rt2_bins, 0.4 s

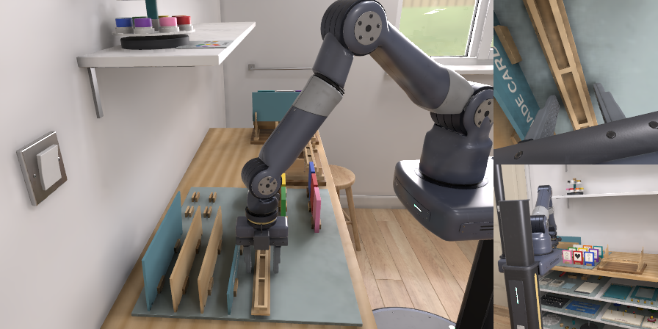R 542 135 27, 0 1 -100, -99 10 0, 51. Base. Camera 595 812 581, -3 -91 -40, -100 5 -2

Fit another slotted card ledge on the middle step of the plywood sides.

0 128 128 125 128 128 128 190 128 128 128
